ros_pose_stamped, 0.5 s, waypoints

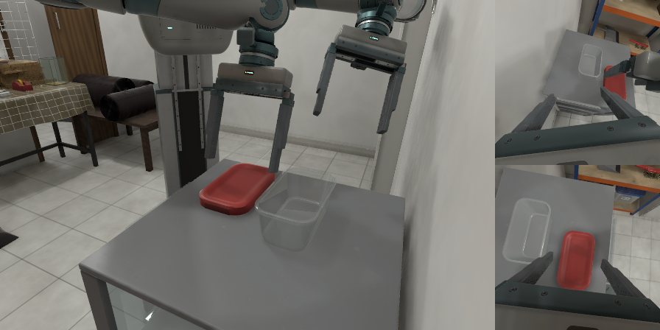R 647 -11 63, 24 -25 -94, -71 -71 1, 120. L 675 196 132, 42 -43 -80, -45 -86 23, 114. Camera 1148 -172 298, -85 30 -43, 32 95 1
right_pose: {position: {x: 0.6473, y: -0.0111, z: 0.0629}, orientation: {x: 0.910, y: -0.376, z: 0.160, w: 0.069}}
right_gripper: {position: 0.1200}
left_pose: {position: {x: 0.6752, y: 0.1958, z: 0.1319}, orientation: {x: 0.929, y: -0.190, z: 0.261, w: 0.179}}
left_gripper: {position: 0.1140}

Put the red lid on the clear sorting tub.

right_pose: {position: {x: 0.6473, y: -0.0112, z: 0.0170}, orientation: {x: 0.910, y: -0.377, z: 0.162, w: 0.066}}
left_pose: {position: {x: 0.6746, y: 0.1954, z: 0.1321}, orientation: {x: 0.929, y: -0.190, z: 0.261, w: 0.179}}
